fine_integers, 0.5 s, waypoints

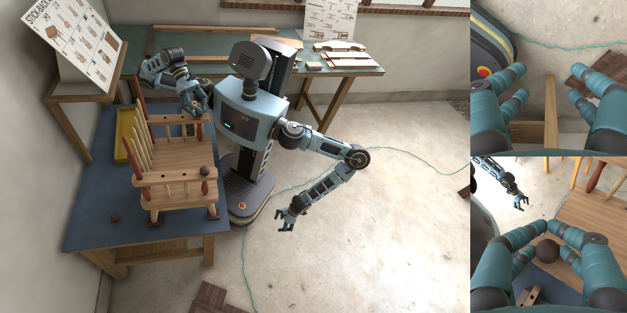R 269 -92 995, 20 73 -65, 96 -27 0, 0, tips 19 -8 130, 19 5 130, -19 20 131, -19 -22 131. L 197 380 444, 15 -15 -98, 71 71 0, 50, tips 19 33 131, 19 -33 131, -19 -33 131, -19 33 131. Base. Camera 807 381 1595, -56 -30 -77, -56 82 9
26859,-9151,99540,-19627,-14934,-9074,0,1859,-805,13021,1857,532,13026,-1857,1998,13100,-1857,-2245,13087,19696,38033,44397,11276,27224,-1207,4960,1857,3314,13135,1857,-3267,13128,-1857,-3272,13128,-1857,3273,13126,0,0,0

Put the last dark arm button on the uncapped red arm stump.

26843,-9148,98782,-19627,-14940,-9070,25,1859,-641,12928,1857,286,12898,-1857,1542,12983,-1857,-1752,12953,19704,38049,44379,11276,27228,-1209,4946,1857,3327,13136,1857,-3285,13132,-1857,-3285,13132,-1857,3293,13128,7,7,2
